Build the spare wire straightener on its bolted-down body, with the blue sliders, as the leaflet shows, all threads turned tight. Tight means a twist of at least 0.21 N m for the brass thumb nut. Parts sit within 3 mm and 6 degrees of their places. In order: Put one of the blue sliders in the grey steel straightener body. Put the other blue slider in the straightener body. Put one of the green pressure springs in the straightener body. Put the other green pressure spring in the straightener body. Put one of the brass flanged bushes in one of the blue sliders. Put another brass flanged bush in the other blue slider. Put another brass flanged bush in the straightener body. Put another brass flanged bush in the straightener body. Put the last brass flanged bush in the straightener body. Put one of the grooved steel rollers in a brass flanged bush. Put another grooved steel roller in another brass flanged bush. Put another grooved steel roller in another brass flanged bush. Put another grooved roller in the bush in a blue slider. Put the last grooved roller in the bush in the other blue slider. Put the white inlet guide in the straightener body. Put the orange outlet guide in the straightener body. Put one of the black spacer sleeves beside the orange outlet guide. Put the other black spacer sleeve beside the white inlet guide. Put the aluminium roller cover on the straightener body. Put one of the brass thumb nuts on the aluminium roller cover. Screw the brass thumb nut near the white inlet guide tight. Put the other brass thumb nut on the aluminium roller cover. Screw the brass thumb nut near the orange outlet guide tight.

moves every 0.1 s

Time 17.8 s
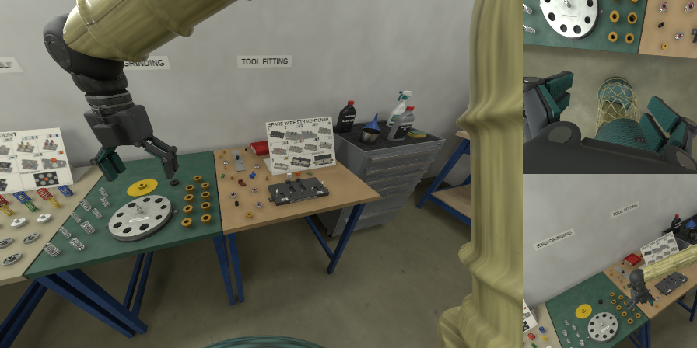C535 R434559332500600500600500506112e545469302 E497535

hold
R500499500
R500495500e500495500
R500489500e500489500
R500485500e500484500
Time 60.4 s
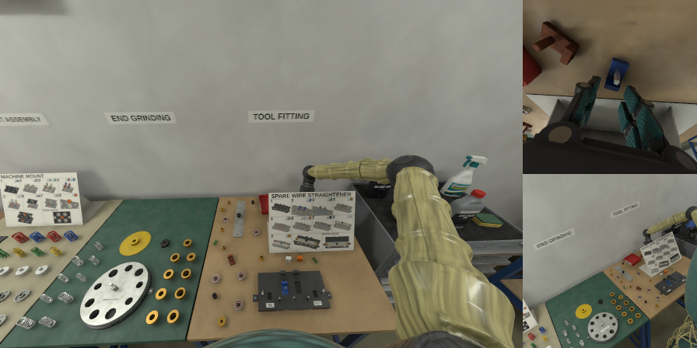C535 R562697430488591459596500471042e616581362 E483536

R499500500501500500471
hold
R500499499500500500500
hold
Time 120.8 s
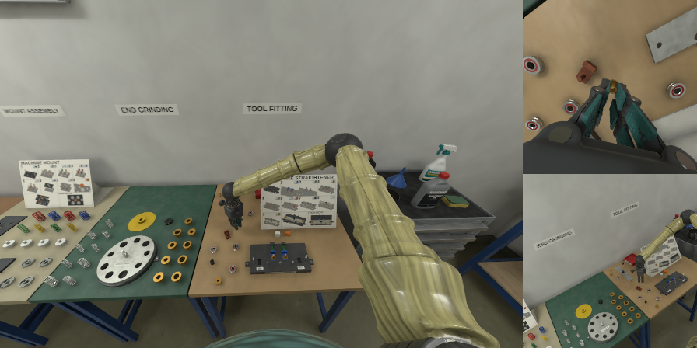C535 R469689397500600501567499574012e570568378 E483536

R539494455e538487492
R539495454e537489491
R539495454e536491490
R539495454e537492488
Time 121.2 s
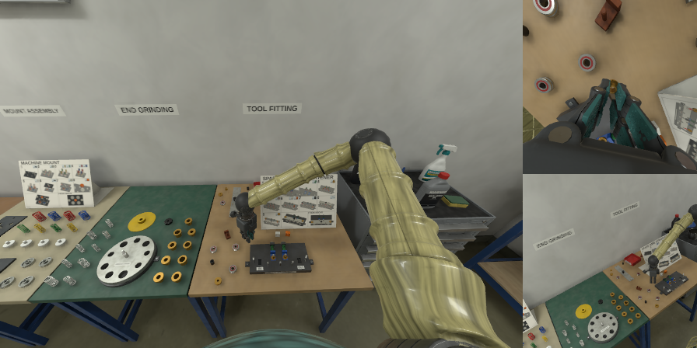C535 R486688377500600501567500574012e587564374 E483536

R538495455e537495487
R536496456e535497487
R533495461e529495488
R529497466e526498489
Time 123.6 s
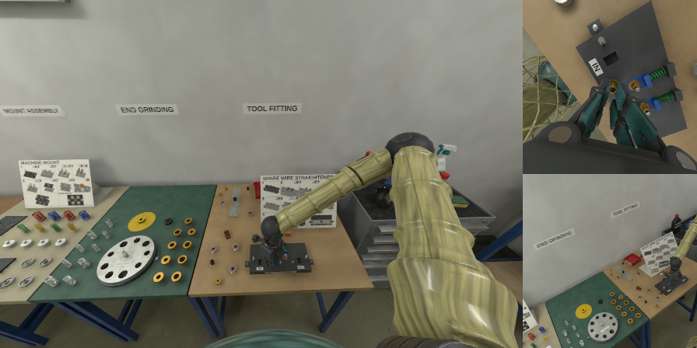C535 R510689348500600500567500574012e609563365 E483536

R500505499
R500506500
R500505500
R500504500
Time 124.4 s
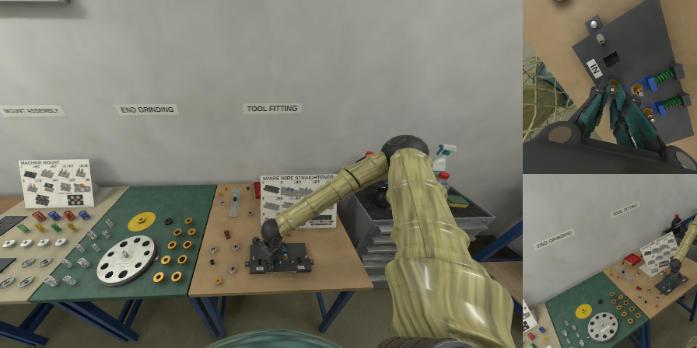C535 R510693348500600500567500574012e607566366 E483536

R500505500
R500505500e500505501
R500504500e501506500
hold
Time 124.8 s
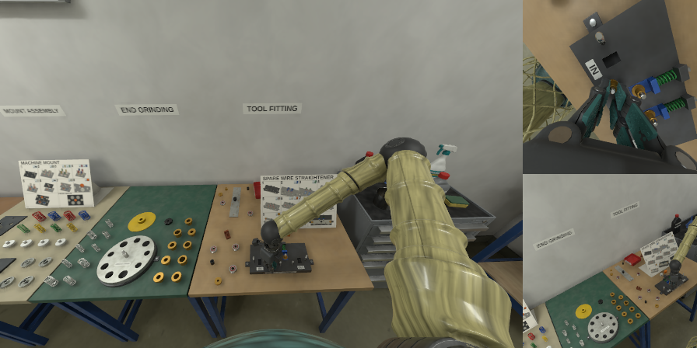C535 R510695348500600500567500574012e607568366 E483536

hold
hold
R500500500501500500510
R500500500501500500505
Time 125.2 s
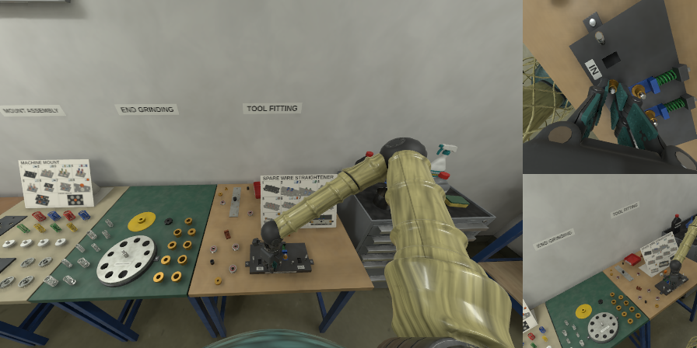C535 R510695348500600501567500574021e607568366 E483536

hold
hold
hold
R500495499
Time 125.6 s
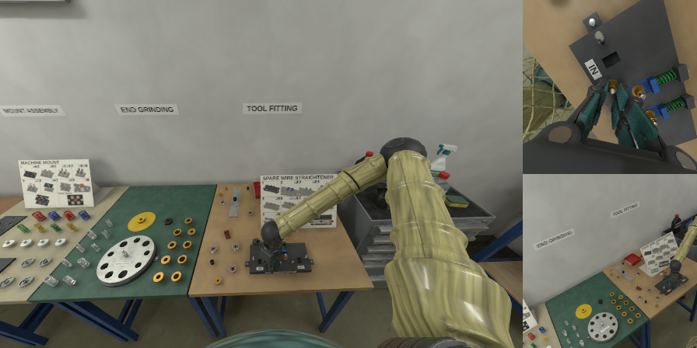C535 R510695348500600501567499574017e607568366 E483536

R500489499
R499482500
R499478500
R500478499
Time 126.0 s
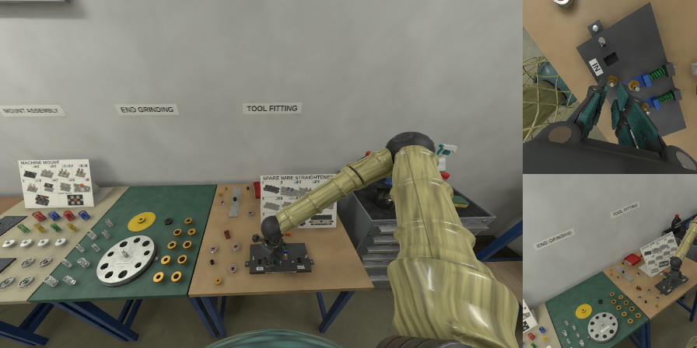C535 R510686348500600501567499574017e609563365 E483536

R500482500e507491495
R499488500
R500493499
hold
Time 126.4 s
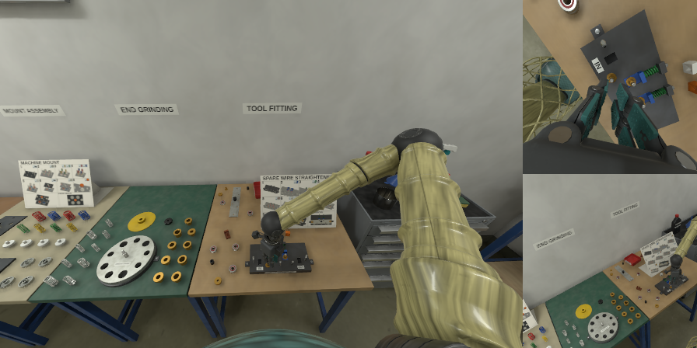C535 R510682348500600501567500574017e611560363 E483536

R499499500
hold
hold
hold
Re492488502
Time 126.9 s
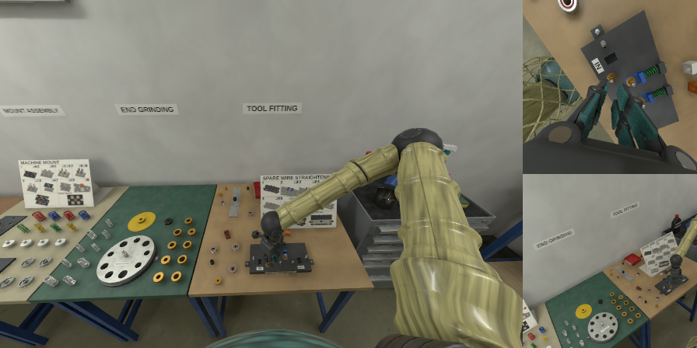C535 R510682348500600501567499574017e611560363 E483536

Re483475504
Re479473503
Re478472503
Re476471502
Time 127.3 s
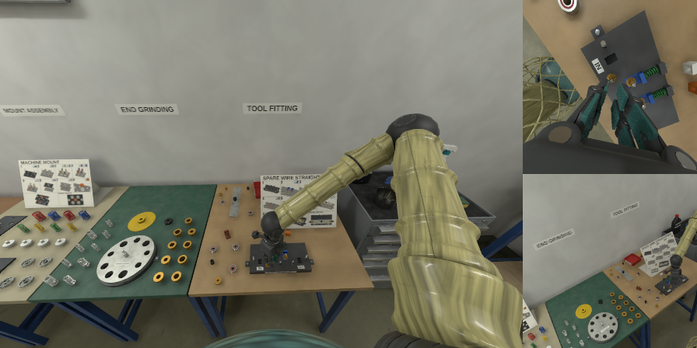C535 R510682348500600501567499574017e603548365 E483536

Re474470502
Re474473501
Re482481500
hold
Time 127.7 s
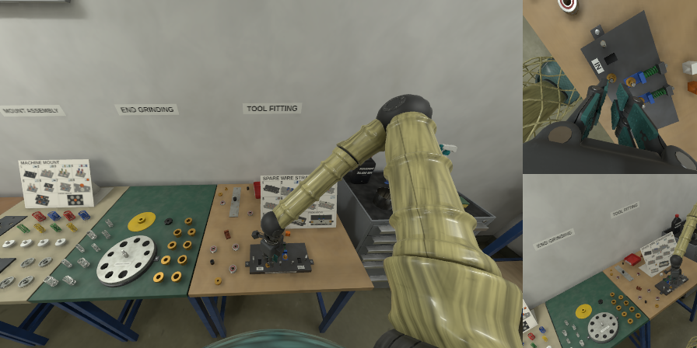C535 R511682348500600501568499574017e593538365 E483536

hold
hold
hold
hold
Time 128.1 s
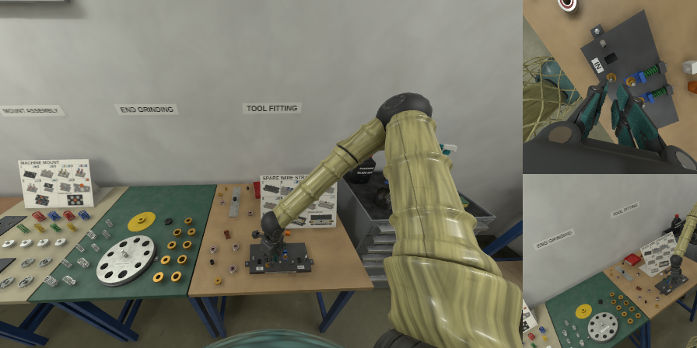C535 R510681348500600501568499574017e592537365 E483536

R500497503500501500500
R503493509500503501514
R506488518501505501500
R509483526502507501500
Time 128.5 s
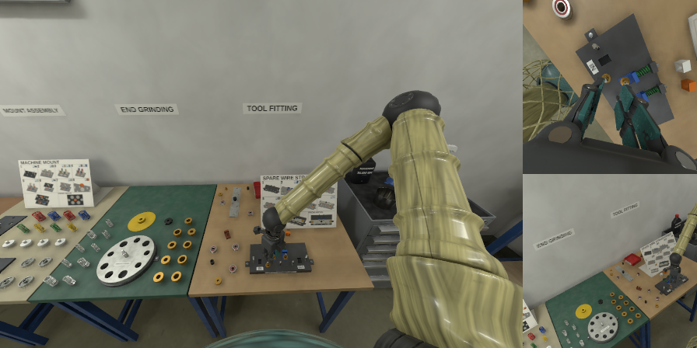C535 R511679351499600501570500572029e596535363 E483536

R511477536502510502500
R513473544503512503500e533489480
R515470548504513503500e534491479
R516469550504513502500e528491481
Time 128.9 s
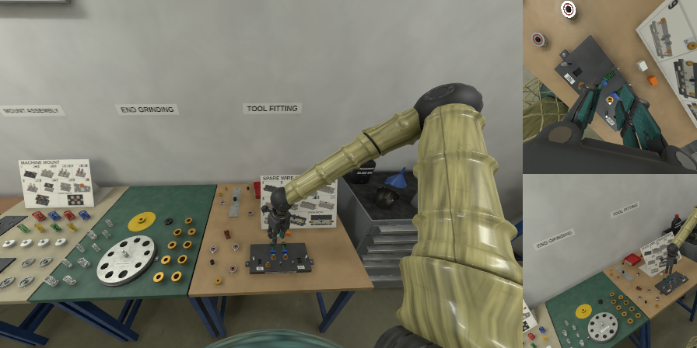C535 R518667371496600506582500557031e610530354 E483536

R515468551504513502500e523491482
R514468551504514502500e519492484
R515468551504514501500e514494487
R516468551505513501500e510493489
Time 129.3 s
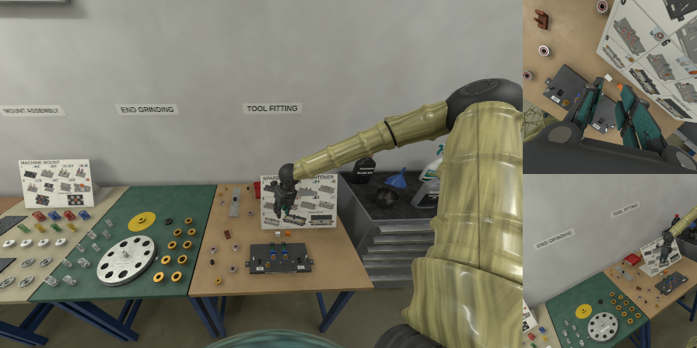C535 R525653393495599512592500539031e619527347 E483536

R516468551505513501500e507493491
R515469550505514501500e503495495
R515469551505514501500
R516470551505514500500
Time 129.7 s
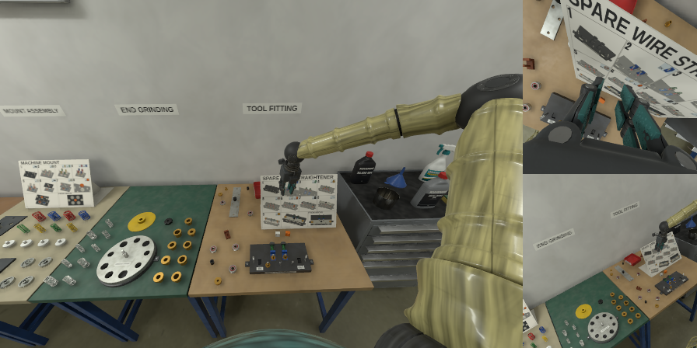C535 R532639416496598520598500519031e621525344 E483536

R516473552505514500500e492494502
R516476555505514500500e490498506
R518483556505514500500e486500510
R518488558506514499500e481501513
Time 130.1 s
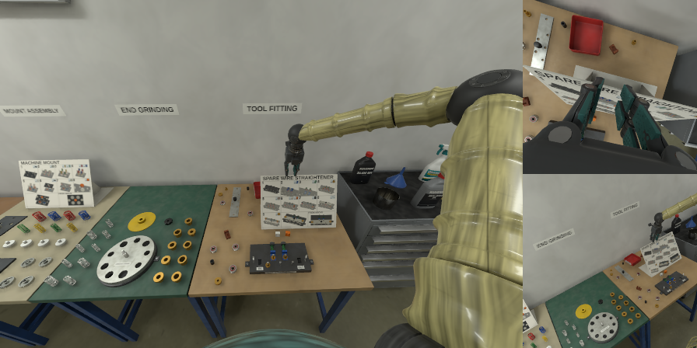C535 R538629437500597526600500501031e616523347 E483536

R518492559506514499500e478504516
R517496559506514499500e475508519
R518499559506513499500e472511521
R518501558506513498500e470514522
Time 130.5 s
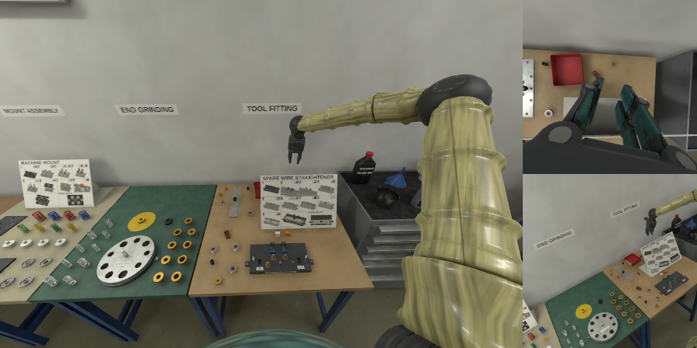C535 R548626467508594533597500477031e606527355 E483536

R518503558505514498500e468518523
R517507555505513498500e466522524
R514515546505510498500e470525522
R510523534504508498500e475526518
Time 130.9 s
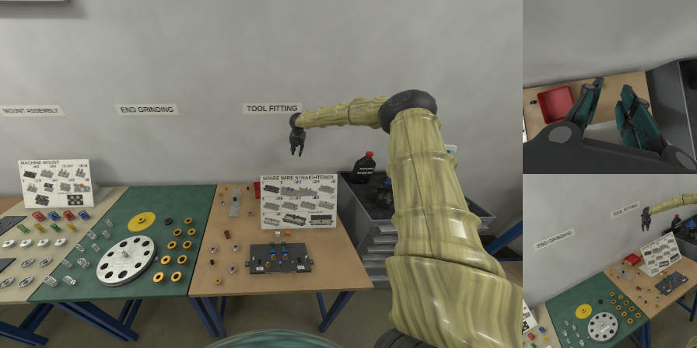C535 R556630490516592536591500459031e592537365 E483536

R507530522503505498500e480525515
R504535514503503499500e486524512
R502537507502502499500e491522509
R500538502
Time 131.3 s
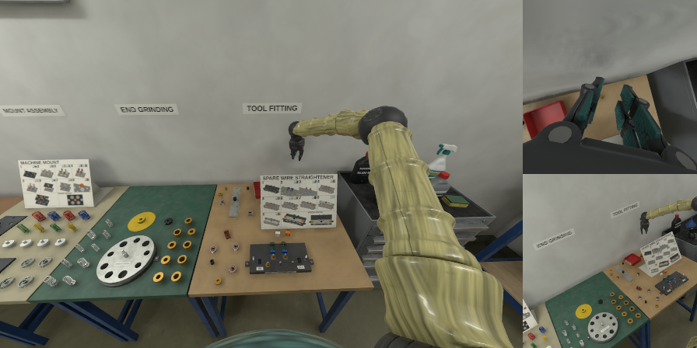C535 R558644498520591537589500453031e585548371 E483536

R499539500
R499539499
R499537499
R499537499e496522505
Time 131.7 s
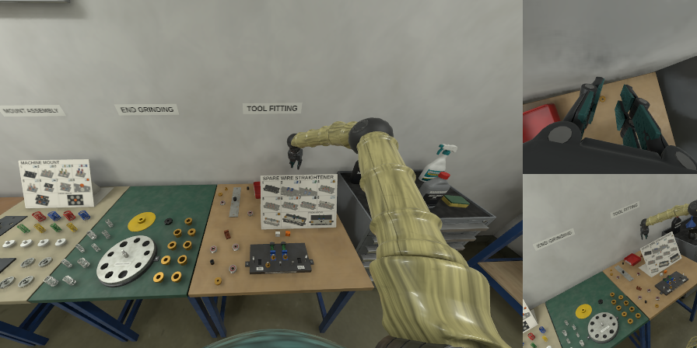C535 R558661498520591537589500454031e582556374 E483536

R499537499e496524505
R499537499e494524505
R499535499e493523505
R499533499e494523504
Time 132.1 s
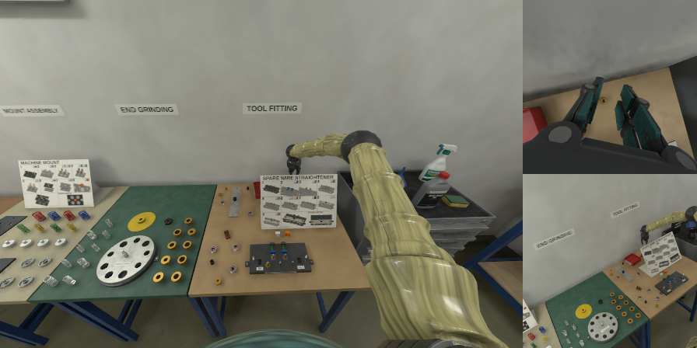C535 R558678498520591537589499454031e579567376 E483536

R500526500
R500520499
R500513499
R499508499
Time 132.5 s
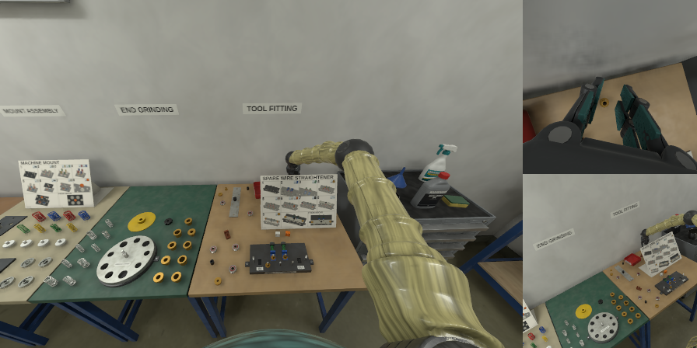C535 R558687498520591537589500454031e577574377 E483536

R499504499
R499502499
R499501500
R499501500
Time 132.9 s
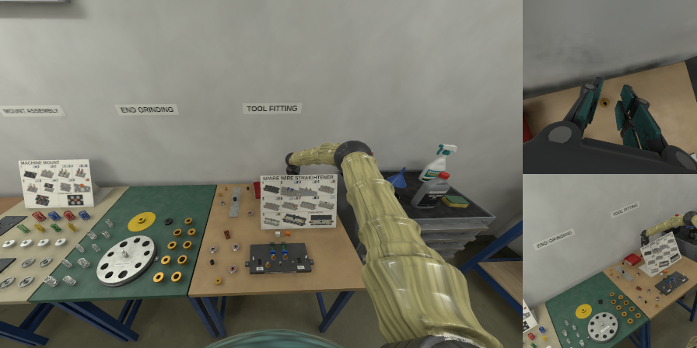C535 R558689498520591537589500454031e576575377 E483536

hold
R500500499
hold
hold
hold
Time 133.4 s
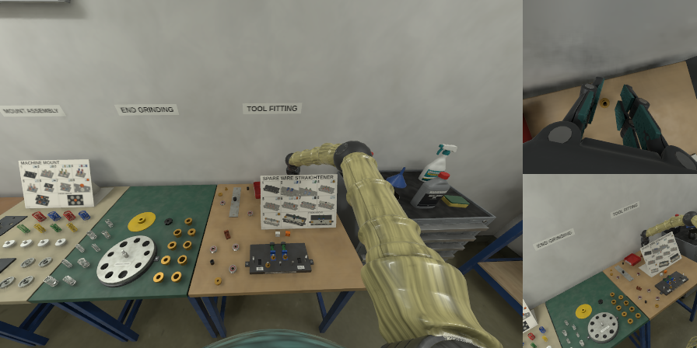C535 R558690498520591537589500454031e576576377 E483536

R499504499
R500509499
R500514499501500500500
R500515499
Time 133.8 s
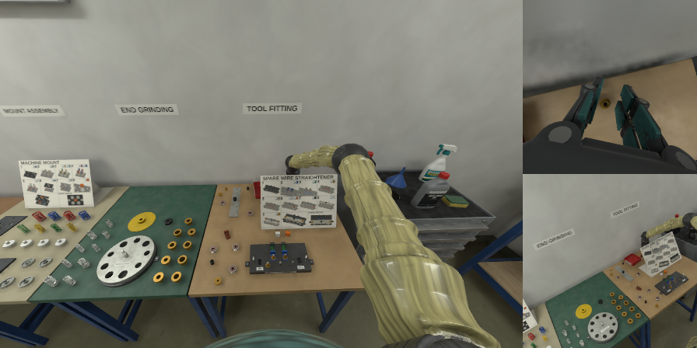C535 R558694498520590538589500454031e575578377 E483536

R500512499
R500506499
R499503499
hold
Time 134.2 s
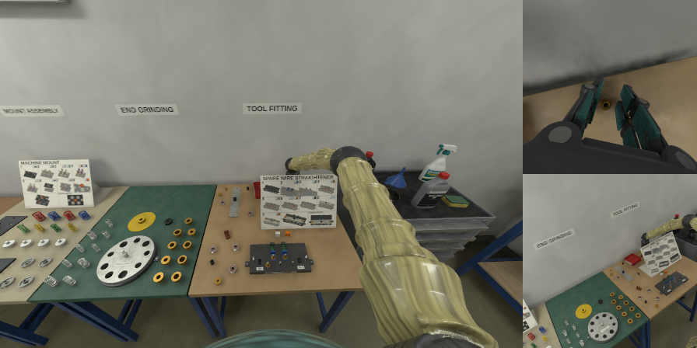C535 R558697498520590538589500454031e574581377 E483536

hold
R500499500500500500469
hold
hold
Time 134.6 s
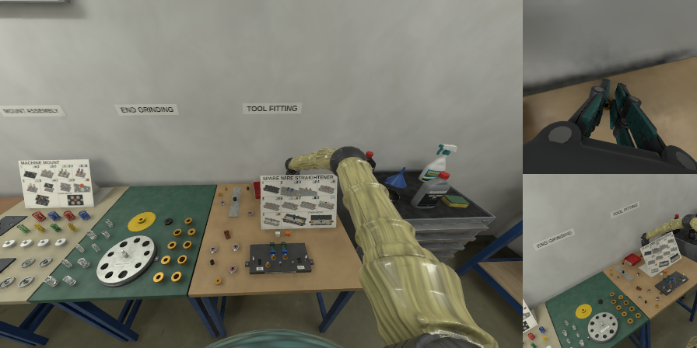C535 R558697498520590538589500454012e574581377 E483536

R499499499
hold
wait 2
R500495499
R500488499
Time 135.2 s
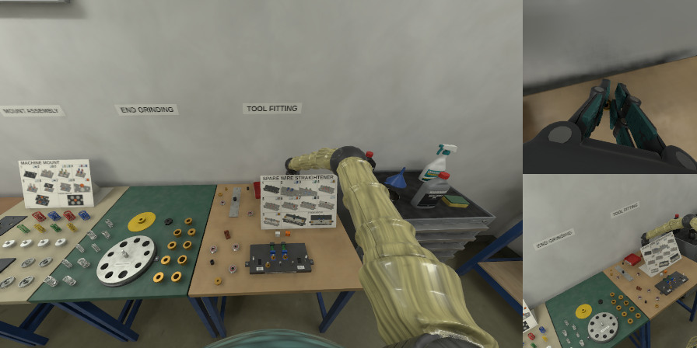C535 R558697497520590538589500454011e575580377 E483536

R499477500e507485498
R499466500e511479497
R500455499
R499446500
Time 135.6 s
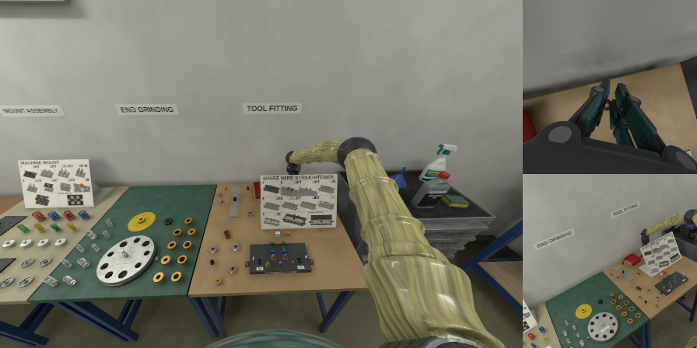C535 R558683497520590539589500454011e579570376 E483536

R499441499
R499438499e512464492
R499438499e512467491
R500439499e510468490
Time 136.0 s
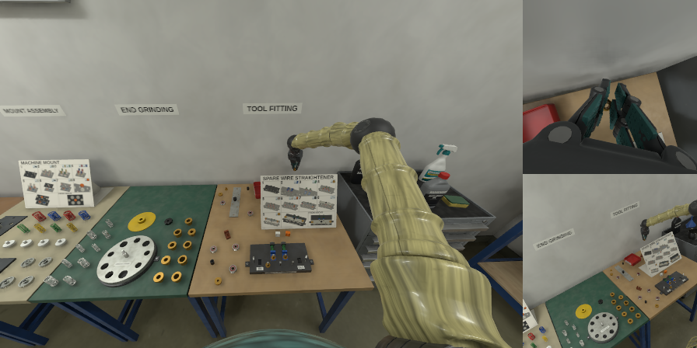C535 R558657498520590539589500454011e584554372 E483536

R499440496499498500500e511467488
R497442490499495500500e516466485
R495451478500491500500e526465480
R494463466500486500500e535467476
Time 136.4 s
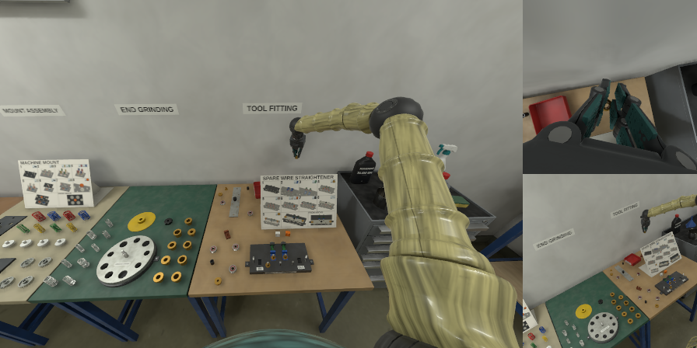C535 R557633492517590540592500461011e592538365 E483536

R492478454499480500500e544473471
R490490446499475500500e551481468
R489497441499473500500e553489467
R489499439499472501500e552496467
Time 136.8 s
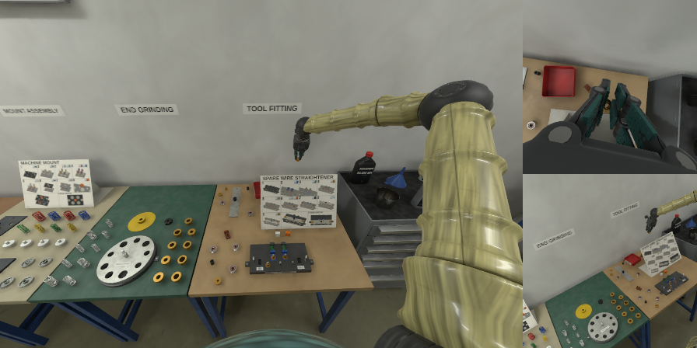C535 R553626470503590544600500495011e613529352 E483536

R488500439499472501500e550503467
R488500439499472500500e547509468
R489501439498472500500e545513469
R489502438498472500500e542517470
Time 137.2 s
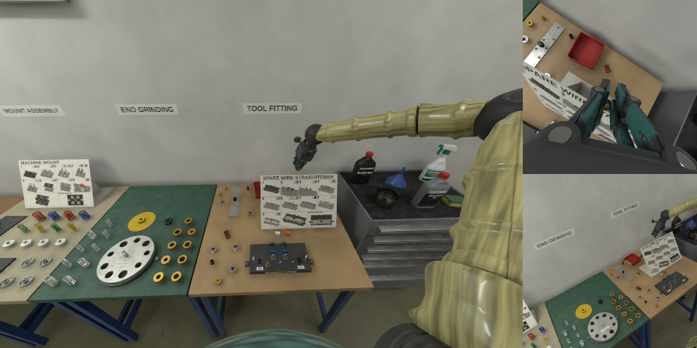C535 R549626444485590541593499536011e633531337 E483536

R488504439499472500500e539521472
R488507439499471500500e536525474
R489513440499471500500e532528477
R490521442499471500500e528531480
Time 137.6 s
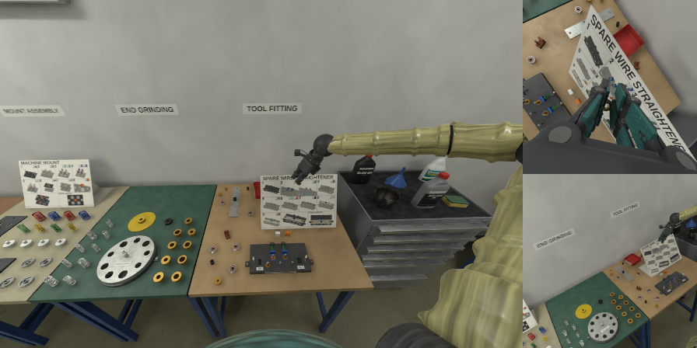C535 R544629417470590531570499571011e649541326 E483536

R490528446499470500500
R490533449499471500500
R491538451499472500500
R492541451499472500500
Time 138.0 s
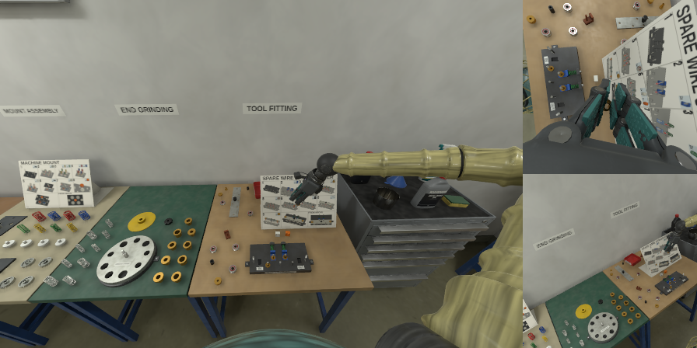C535 R540641397461590517539499592011e656552321 E483536

R492541452499472500500
R492540453499472500500e502517504
R492540453499472500500
R493540454499473500500
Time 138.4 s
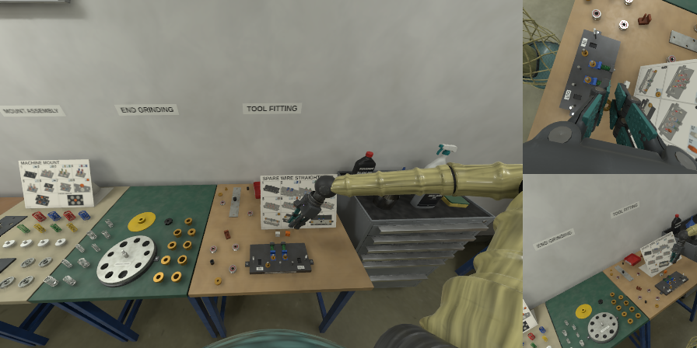C535 R537661374458591497492500600011e657559322 E483536

R493537457500475500500
R494533461500477500500
R495527467500481500500e489505515
R496522473500485500500e490506513
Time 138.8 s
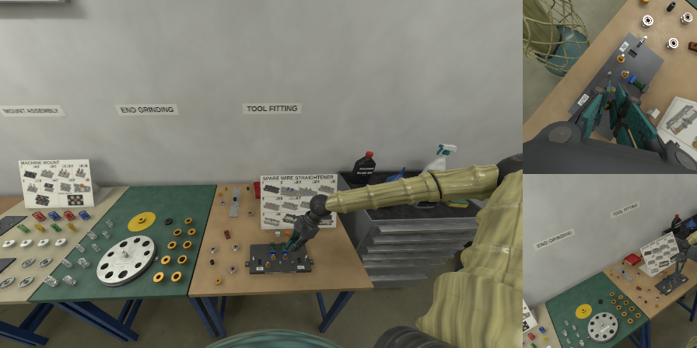C535 R534676357462591483458500591011e652561329 E483536

R497517481500489500500e491506511
R498513488499493500500e493504509
R498509493500496500500e496501506
R499506497500498500500
